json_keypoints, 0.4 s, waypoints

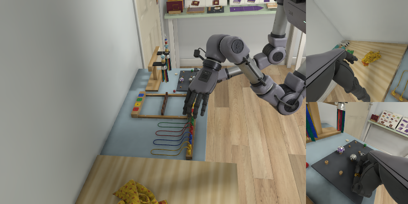R 435 -349 5, 31 1 -95, -7 -100 -3, 3, tips 16 32 108, 22 56 109, 5 44 70, -11 41 62, -27 38 56. L 560 266 330, 9 0 -100, -67 -74 -7, 96, tips 15 12 123, 26 -105 124, 5 -106 125, -16 -106 122, -40 -102 103. Base. Camera 711 1066 934, 0 -82 -58, -99 8 -11
{"right": {"points": [397.4, -349.6, 118.9, 435.9, -337.3, 5.3, 434.2, -359.8, 4.6], "thumb": [15.8, 32.2, 107.5], "index": [21.7, 56.1, 109.0], "middle": [5.0, 43.5, 69.6], "ring": [-11.5, 40.8, 61.5], "little": [-27.1, 37.8, 56.0]}, "left": {"points": [548.8, 265.8, 449.2, 520.8, 223.5, 326.0, 599.1, 308.8, 333.5], "thumb": [15.0, 12.0, 123.1], "index": [25.9, -105.4, 124.4], "middle": [5.0, -106.2, 125.3], "ring": [-16.1, -106.4, 121.7], "little": [-39.7, -102.0, 103.2]}, "base": [0.0, 0.0, 0.000]}

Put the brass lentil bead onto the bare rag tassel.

{"right": {"points": [396.7, -349.4, 122.0, 434.8, -338.1, 8.3, 433.3, -358.4, 7.6], "thumb": [16.0, 35.8, 106.8], "index": [21.7, 53.1, 107.3], "middle": [5.0, 43.5, 68.2], "ring": [-11.4, 40.7, 61.4], "little": [-27.1, 38.7, 54.8]}, "left": {"points": [548.5, 265.9, 449.2, 520.6, 223.6, 325.9, 598.9, 308.9, 333.5]}, "base": [0.1, -0.1, 0.000]}
